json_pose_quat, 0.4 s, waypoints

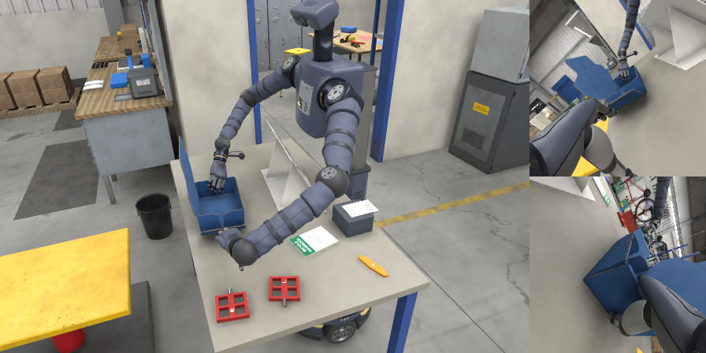R 497 -103 841, 43 15 -89, 0 99 16, 5, tips 17 38 123, 20 58 125, 4 58 124, -13 59 121, -28 60 109. L 512 373 907, 5 -38 -92, -11 92 -39, 96, tips 15 20 119, 21 -98 127, 4 -103 125, -12 -103 122, -28 -100 105. Base. Camera 634 1272 1720, -22 -83 -51, -96 28 -5
{"right": {"position": [0.497, -0.103, 0.841], "rotation": [0.222, 0.019, 0.971, 0.080], "gripper": 0.005, "thumb": [0.017, 0.038, 0.123], "index": [0.020, 0.058, 0.125], "middle": [0.004, 0.058, 0.124], "ring": [-0.013, 0.059, 0.121], "little": [-0.028, 0.060, 0.109]}, "left": {"position": [0.512, 0.373, 0.907], "rotation": [0.012, -0.060, 0.979, -0.197], "gripper": 0.096, "thumb": [0.015, 0.020, 0.119], "index": [0.021, -0.098, 0.127], "middle": [0.004, -0.103, 0.125], "ring": [-0.012, -0.103, 0.122], "little": [-0.028, -0.100, 0.105]}, "base": [0.000, 0.000, 0.000]}

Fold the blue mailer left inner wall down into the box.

{"right": {"position": [0.493, -0.107, 0.816], "rotation": [0.249, 0.009, 0.966, 0.071], "gripper": 0.000, "thumb": [0.017, 0.052, 0.118], "index": [0.020, 0.051, 0.123], "middle": [0.004, 0.055, 0.122], "ring": [-0.013, 0.058, 0.120], "little": [-0.027, 0.060, 0.109]}, "left": {"position": [0.524, 0.333, 0.881], "rotation": [0.003, -0.015, 0.979, -0.203], "gripper": 0.077, "thumb": [0.015, 0.005, 0.124], "index": [0.021, -0.085, 0.125], "middle": [0.004, -0.087, 0.125], "ring": [-0.012, -0.086, 0.121], "little": [-0.028, -0.091, 0.108]}}
